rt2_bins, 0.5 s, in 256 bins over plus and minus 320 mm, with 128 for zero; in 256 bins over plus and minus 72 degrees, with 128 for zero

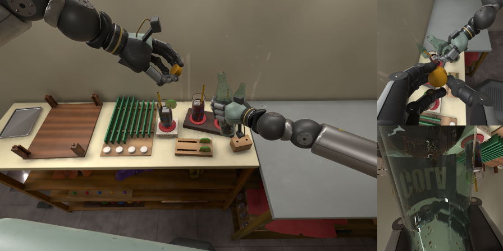R 616 -25 241, 68 62 -39, -67 74 1, 0, tips 0 -7 141, 23 -1 142, 0 5 145, -23 -1 141. L 539 111 420, 32 -67 -67, -95 -20 -25, 24, tips 0 17 144, 23 -15 146, 0 -25 146, -23 6 140. Base. Head 8 52. Camera 130 11 722, 61 9 -79, 14 -99 0

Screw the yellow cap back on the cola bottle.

0 137 129 138 97 74 125 255 128 128 128 128 128 128 128 128 128 128 128 128 128 128 128 128 128 128 235 128 128 128 128 128 128 128 128 128 128 128 128 128 128 128 128 128
